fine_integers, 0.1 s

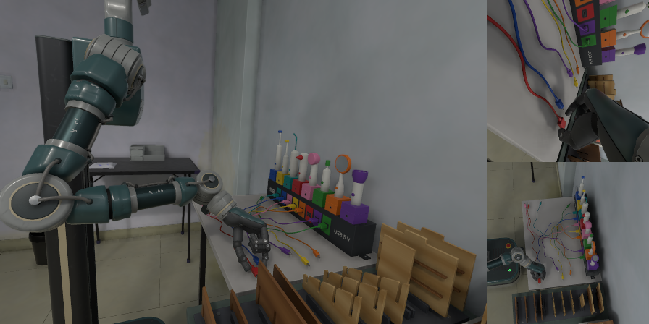R 375 -359 20, 0 -62 -79, 100 1 -1, 16, tips 15 25 124, 15 68 126, 7 43 74, -10 40 66, -21 39 59. Base. Camera 153 -820 355, 35 92 -17, 94 -34 6
37525,-35908,1967,18256,18525,-6353,1575,1482,2499,12432,1476,6840,12559,670,4308,7408,-971,4038,6605,-2124,3868,5947,0,0,0

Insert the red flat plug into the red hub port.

37571,-35897,1523,18252,18522,-6347,1595,1467,2497,12428,1538,6873,12551,664,4320,7431,-976,4066,6576,-2096,3872,5950,6,5,3
